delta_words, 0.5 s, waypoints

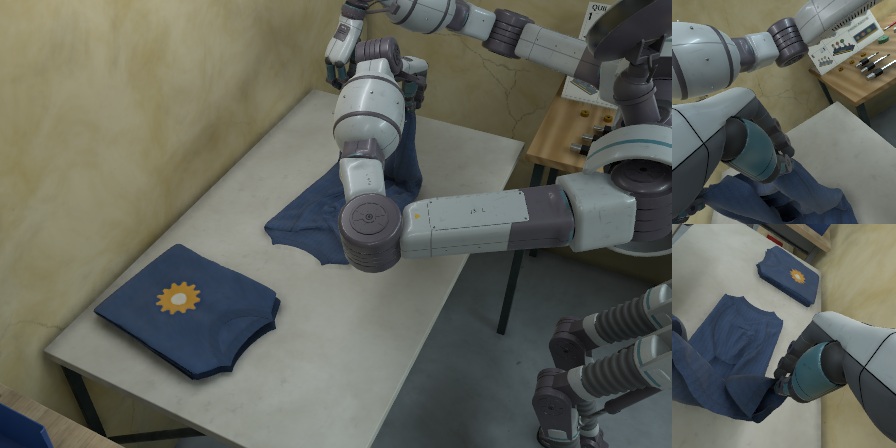R 23 891 1574, 11 98 17, -66 20 -73, 0, tips 20 49 154, 30 67 155, 6 65 154. L 184 890 1470, 12 98 18, -48 21 -85, 0, tips 21 -47 153, 30 -64 155, 6 -63 155. Base. Camera 1989, -1 66 75, 100 1 0

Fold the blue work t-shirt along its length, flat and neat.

R left 13 near 6 tipaway 0t503521492i499487495m500494497 L left 1 near 15 tipaway 1t502483494i499512495m500505497 B500500500
